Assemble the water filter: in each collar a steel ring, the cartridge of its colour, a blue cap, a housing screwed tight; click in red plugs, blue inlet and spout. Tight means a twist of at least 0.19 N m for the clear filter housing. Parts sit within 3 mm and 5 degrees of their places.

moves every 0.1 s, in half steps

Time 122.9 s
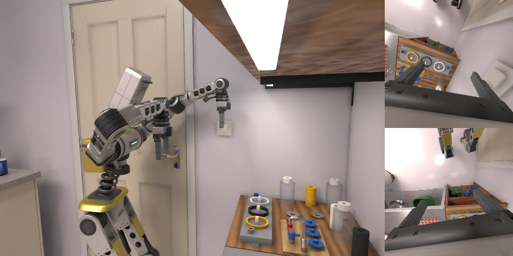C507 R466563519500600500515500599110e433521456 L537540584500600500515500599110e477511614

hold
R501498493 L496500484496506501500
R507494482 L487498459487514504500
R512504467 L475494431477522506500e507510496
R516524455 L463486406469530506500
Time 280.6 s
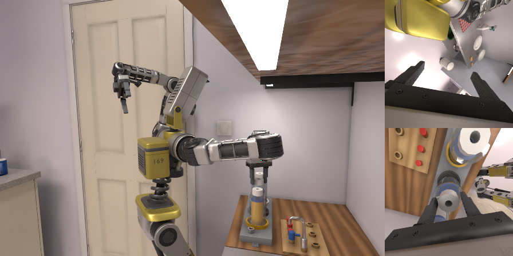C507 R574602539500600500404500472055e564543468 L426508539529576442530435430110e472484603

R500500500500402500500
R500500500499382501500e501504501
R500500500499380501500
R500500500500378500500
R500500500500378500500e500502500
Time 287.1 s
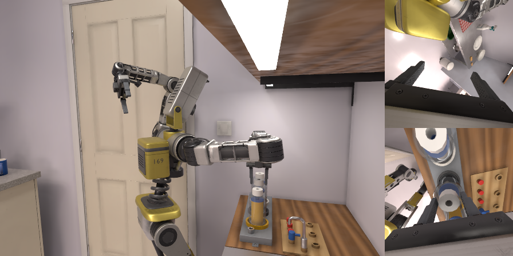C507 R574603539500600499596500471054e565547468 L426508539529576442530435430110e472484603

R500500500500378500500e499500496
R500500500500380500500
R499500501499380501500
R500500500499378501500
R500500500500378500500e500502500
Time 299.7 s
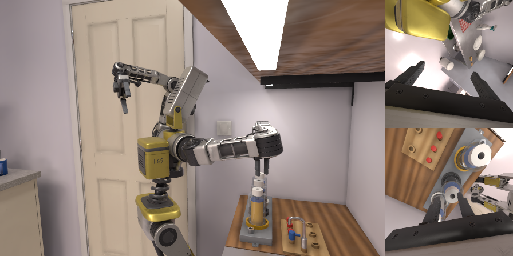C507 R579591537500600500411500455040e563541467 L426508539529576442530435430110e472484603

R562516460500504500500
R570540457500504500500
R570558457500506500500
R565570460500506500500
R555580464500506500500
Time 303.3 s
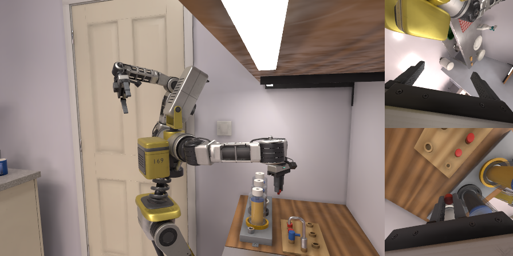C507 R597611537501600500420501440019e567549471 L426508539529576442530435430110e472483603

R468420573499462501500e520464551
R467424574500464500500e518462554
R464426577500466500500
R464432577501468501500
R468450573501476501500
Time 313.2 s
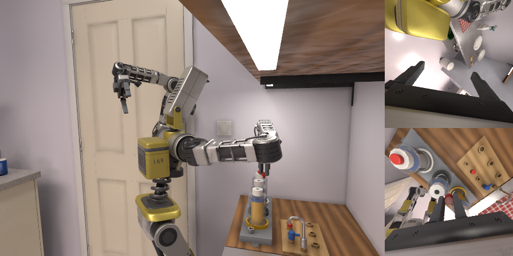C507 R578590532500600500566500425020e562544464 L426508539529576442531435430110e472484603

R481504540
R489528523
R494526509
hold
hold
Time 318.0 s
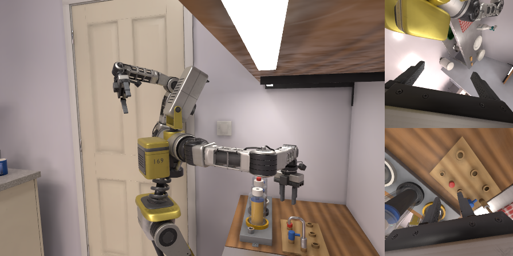C507 R599617511500600500566500425040e555555454 L426508539529576442530435430110e472484603

R510580490
R504562496
R501532499
R500510500
hold
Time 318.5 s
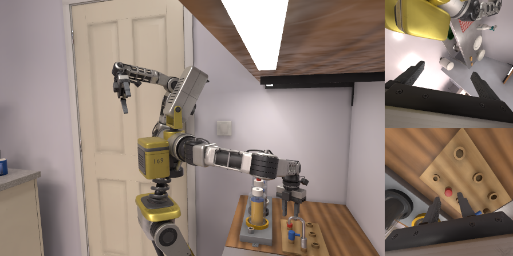C507 R601630510500600500566500425040e556557455 L426508539529576442530435430110e472483603

hold
R499520501
R499540501
R500546500
R500538500
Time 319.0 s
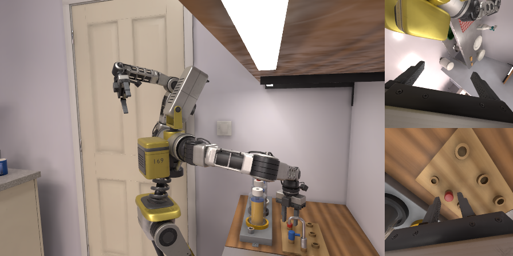C507 R601638510500600500566500425040e557559457 L426508539529576442530435430110e472483603

R500522500
hold
R500500500
R500500500500502500470
hold
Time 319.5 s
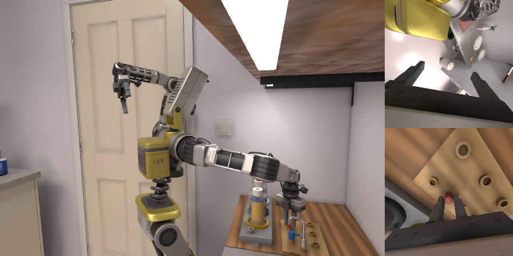C507 R600640510500600500566500425023e558560457 L426508539529576442530435430110e472483603

R500500500500500500500
hold
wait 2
R500478500
R499452501
R496426501
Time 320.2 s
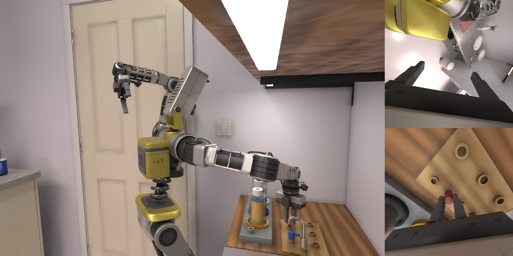C507 R600635510500600500566500425020e557559456 L426508539529576442530435430110e472483603

R492412500
R486404500
R479402502
R467404502
R456408505
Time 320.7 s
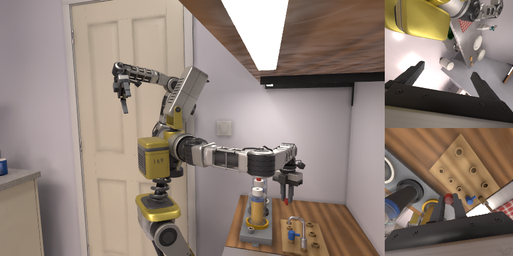C507 R596610510501600500566500425020e553554452 L426508539529576442530435430110e472484603

R443418504
R432426507
R422436505
R418446507
R421464507
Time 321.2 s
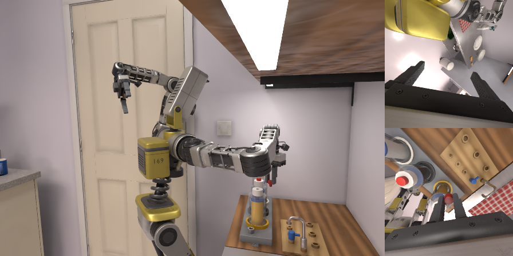C507 R577591511501600500566499425020e547551447 L426508539528576442530435430110e472484603

R432482507
R453506505
R472522503
R486520503
R496508501
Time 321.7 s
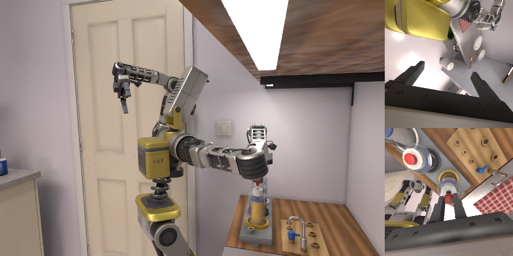C507 R566591512500600500566500425020e544552445 L426508539529576442530435430110e472484603

R500502500
hold
R500502500
R500514500
R500524500
R500526500
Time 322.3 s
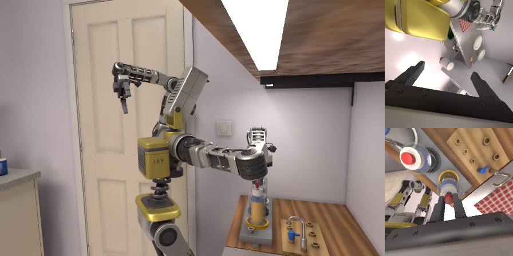C507 R566594512500600500566500425020e544553444 L426508539529576442530435430110e472483603

R500522500
R500520500
R500518500
R500518500
R500524500
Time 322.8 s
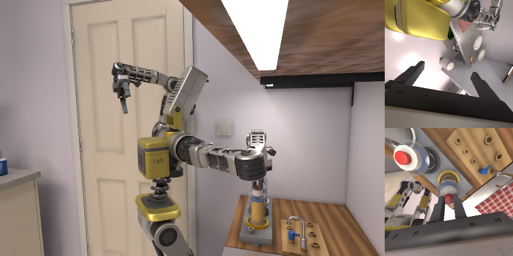C507 R566598512501600500566499425020e543553444 L425508540529576442530435430110e472483603

R500526500
hold
hold
R500516500
R500506500
R500502500
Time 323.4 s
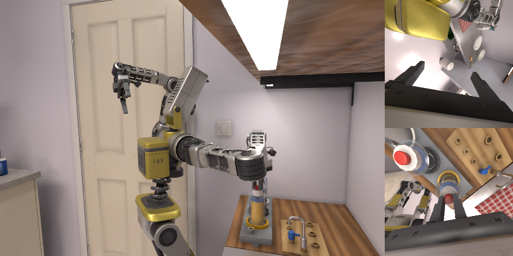C507 R566598512501600500566499425020e543554444 L425508539529576442530435430110e472484603

R500496500
hold
hold
hold
R500500500
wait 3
R500500500500500500513
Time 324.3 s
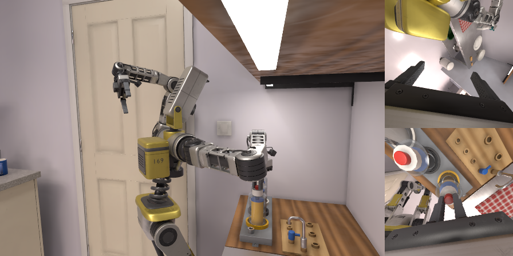C507 R566598512500600500566500425020e543554444 L426508539529576442530435430110e472483603

hold
hold
hold
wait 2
R501474499501504499500
R504450496503510497500
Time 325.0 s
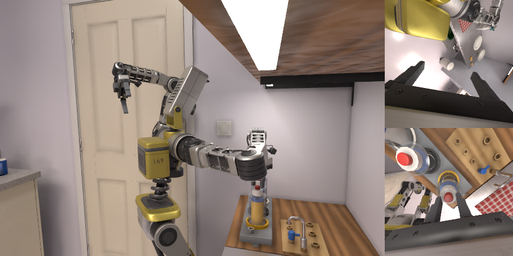C507 R566594511501600500565500424033e543553444 L426508539529576442530435430110e472484603

R515448484506518494500
R528464471506526491507
R547490454508538486500
R563516438511550480500
R570540431510562473500
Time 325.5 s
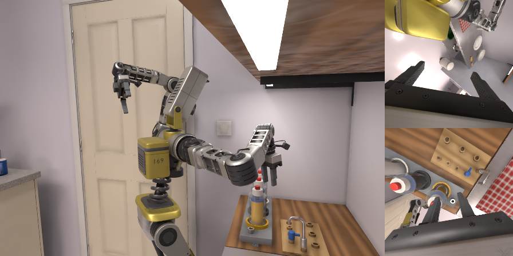C507 R578591501515599506535500406040e535555439 L426508539529576442530435430110e472484603

R570556431505572469500
R563574436501574467500
R552586444500574466500
R538596458497568469500e499504499
R526598470493558473500e524504507
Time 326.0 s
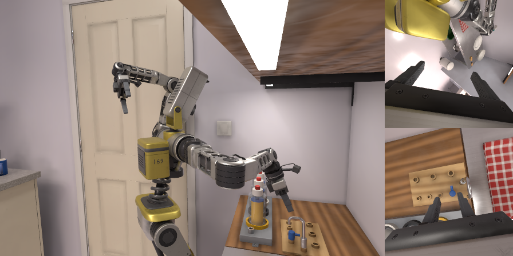C507 R592612486540591487471500404040e526557435 L426508539529576442530435430110e472484603

R514588483493542482500
R506568494496526487500
R501538499498514493500
R500514500
hold
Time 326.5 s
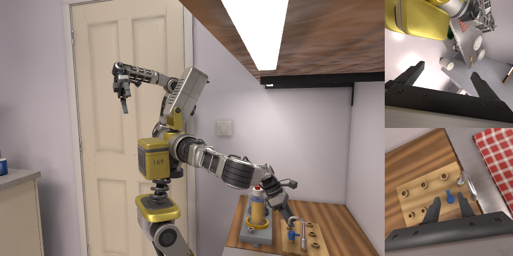C507 R594624484545587477454501411040e532558438 L426508539529576442530435430110e472484603

hold
R499524501
R497548500
R497554500
R499546501
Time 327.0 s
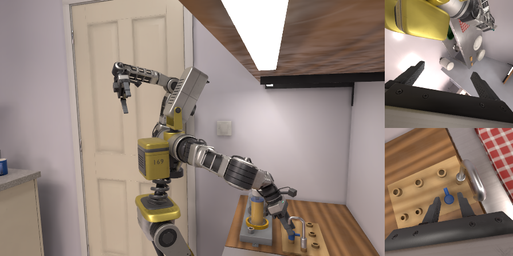C507 R593632484545587477454500411040e534559439 L426508539529576442530435430110e472484603

R499528501
hold
hold
R500498500499500501472
hold
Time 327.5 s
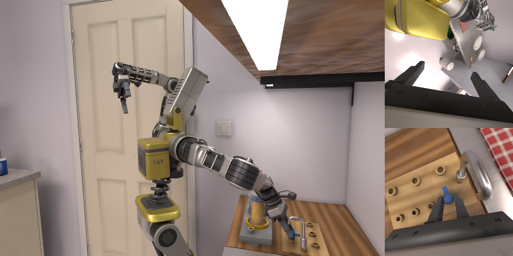C507 R593635485544587477454500411026e536559440 L426508539529576442530435430110e472484603

R501500499500500500500
hold
R500500500
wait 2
R500476500
R500450503
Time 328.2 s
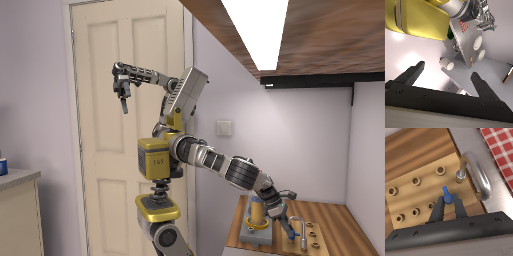C507 R593634485544587477454500411022e535559439 L426508539529576442531435430110e472484603

R500426511
R499412521
R499406538
R496412555
R495422571
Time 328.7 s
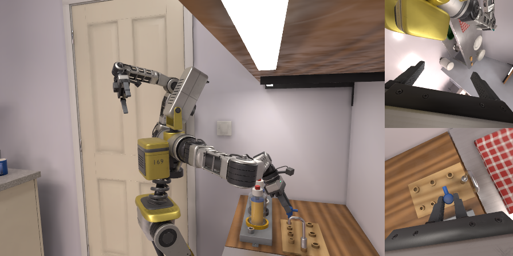C507 R592611493544587477454500411022e537557440 L426508539529576442530435430110e472484603

R495430579
R497438586e583486558 Le500500500
R496444591
R494450595
R494456598
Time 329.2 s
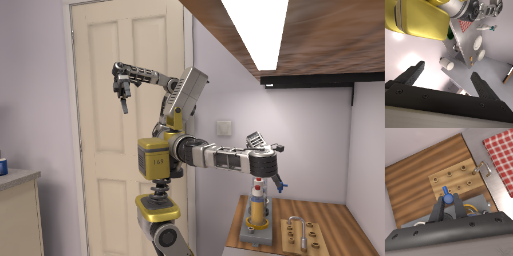C507 R590595516544587477454500411022e558554457 L426508539529576442530435430110e472484603

R496458599e566458592
R494460600e552436593
R494460600e537420594
R494462600e522416597
R493464602e510416599
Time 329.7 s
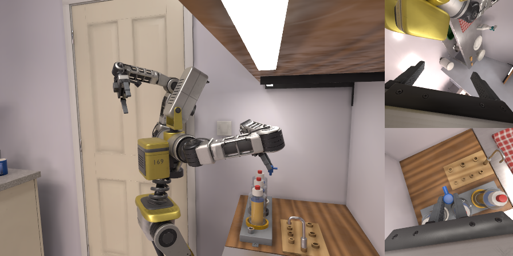C507 R588584542544587477454499411022e570537483 L426508539529576442531435430110e472484603

R493468602e498422602
R494480603e491432603
R494496603e491458603
R494518598
R494538589
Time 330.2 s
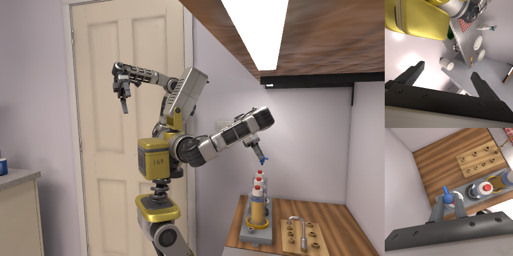C507 R586581569544587476454499411022e568524511 L426508539529576442530435430110e472484603

R497562575
R497580561
R496594544
R498600531
R500604520
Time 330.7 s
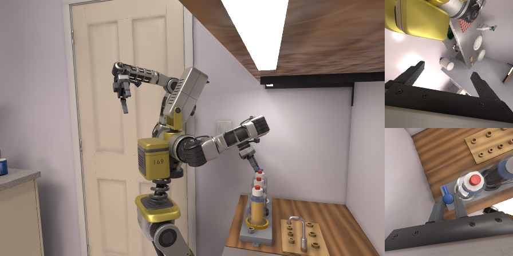C507 R584602584544587477454499411022e569535528 L426508539529576442530435430110e472484603

R500600514
R499586507
R500564503
R499534501
R500512500
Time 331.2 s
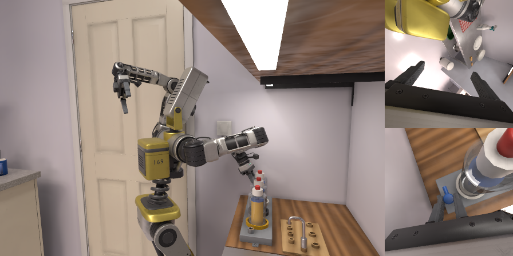C507 R584622586544587477454500411022e570547533 L426508539529576442530435430110e472484603

R500500500
hold
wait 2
R500512500
R499524501
R499530501
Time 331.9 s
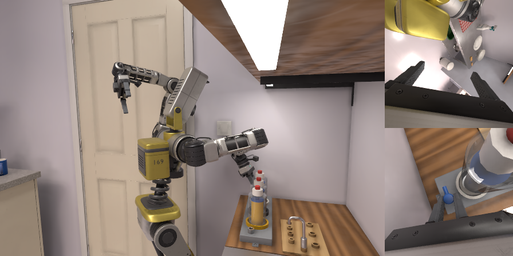C507 R584625586544587477454500411022e570548534 L426508539529576442530435430110e472484603

R500526500
R500522500
R500520500
R499518501
R500522500
